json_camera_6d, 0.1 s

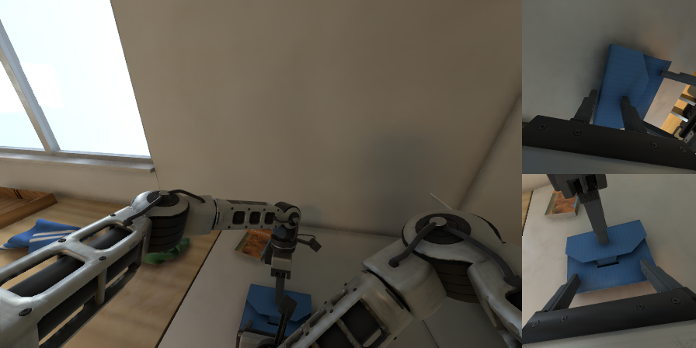R 32 348 402, 13 39 91, 98 8 -17, 108. L 50 314 491, -7 100 7, -18 6 -98, 42. Base. Camera 532, 0 -91 -41
{"right": {"position": [0.032, 0.348, 0.402], "rotation": [0.134, -0.918, 0.373, 0.983, 0.075, -0.168], "gripper": 0.108}, "left": {"position": [0.050, 0.314, 0.491], "rotation": [0.982, 0.079, -0.172, -0.176, 0.059, -0.983], "gripper": 0.042}, "base": [0.000, 0.000, 0.000]}

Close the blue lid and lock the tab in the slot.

{"right": {"position": [0.032, 0.353, 0.404], "rotation": [0.133, -0.911, 0.391, 0.983, 0.071, -0.168], "gripper": 0.108}, "left": {"position": [0.050, 0.316, 0.492], "rotation": [0.982, 0.079, -0.171, -0.176, 0.061, -0.982], "gripper": 0.042}, "base": [0.000, 0.000, 0.000]}
